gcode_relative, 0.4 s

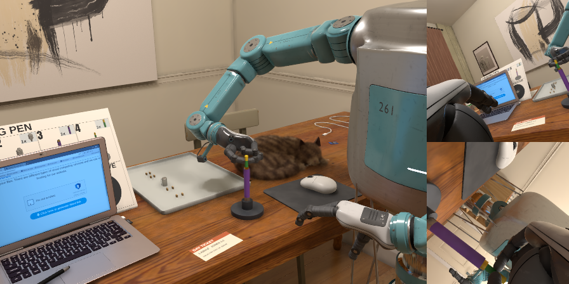R 324 -308 151, 32 93 -17, -95 32 -3, 0, tips 18 36 106, 19 54 108, 7 45 63. L 342 27 113, 12 -66 -74, -61 54 -58, 96, tips 15 12 123, 21 -106 124, 4 -106 125. Base. Camera 823 566 535, -40 -86 -31, -90 43 -4

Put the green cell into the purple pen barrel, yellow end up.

T1 G91 G1 X-0.1 Y-0.2 Z-3.1 A0.0 B0.0 C0.0 S0.3
